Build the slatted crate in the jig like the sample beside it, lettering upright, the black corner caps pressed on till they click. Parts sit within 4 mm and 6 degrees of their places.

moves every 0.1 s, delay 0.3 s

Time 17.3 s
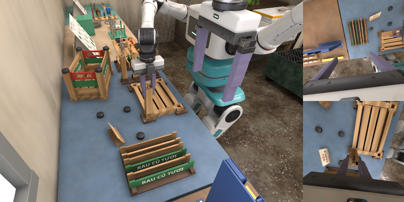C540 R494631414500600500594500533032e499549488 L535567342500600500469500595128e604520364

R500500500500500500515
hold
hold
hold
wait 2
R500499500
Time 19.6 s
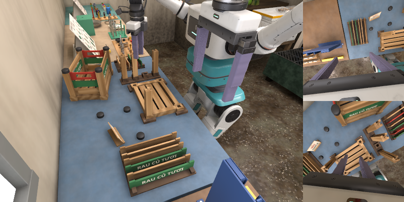C540 R481605462499600499539501592047e489540537 L535567342500600500469500595128e604520364

R486506556501472500500
R488511547501476500500
R492517530501485500500
R496520515501493500500e504509510
R499516505e502503504
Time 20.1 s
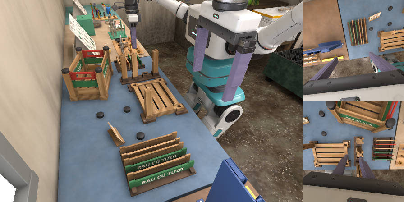C540 R472607498500600499478501597047e494550568 L535567342500600500469500595128e604520364

R499508501501499500500
R500503500
hold
hold
R500509500
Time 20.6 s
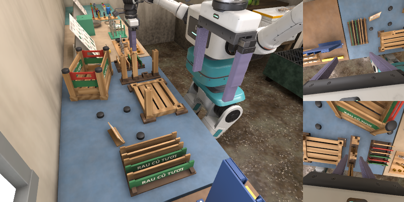C540 R470614504500600500467500594047e496555574 L535567342500600500469500595128e604520364

R500520501
R500531501
R500536500
R500530500
R500520500
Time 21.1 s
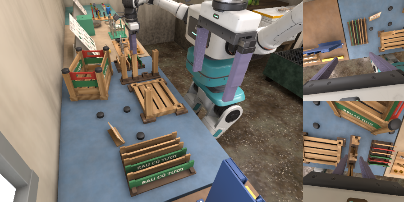C540 R470618504500600500467500594047e496557575 L535567342500600500469500595128e604520364

R500509500
hold
hold
R500500500500500500460
R500500500500500500460
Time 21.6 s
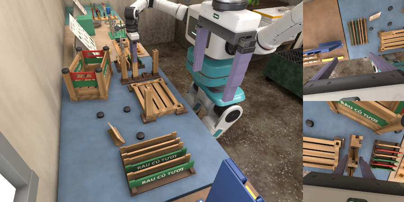C540 R470632505500600500467500594047e495562575 L535567342500600500469500595128e604520364

R500500500500500500460
hold
R500500500500500500460
R500500500500500500490
R500500500500500500490
R500500500500500500490
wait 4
R500491500
R500480500
R501463499e503483498
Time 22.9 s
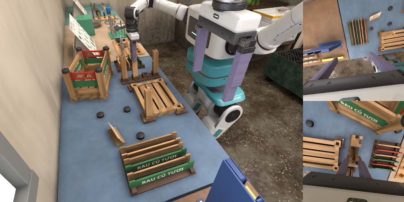C540 R470632505500600500467500594031e495562575 L535567342500600500469500595128e604520364

R502449497e503477495
R509445489e501476490
R517452479e497476482
R527468466e493477474
R536485456e491480467
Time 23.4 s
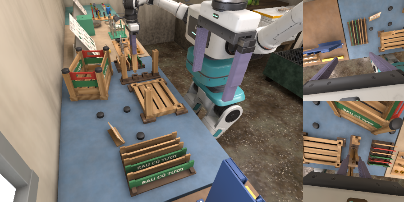C540 R470620504500600500467500594031e496556575 L535567342500600500469500595128e604520364

R540500451e490483462
R541508449e490485457
R542511449e491487453
R542512449e494489449
R542512449e498490445
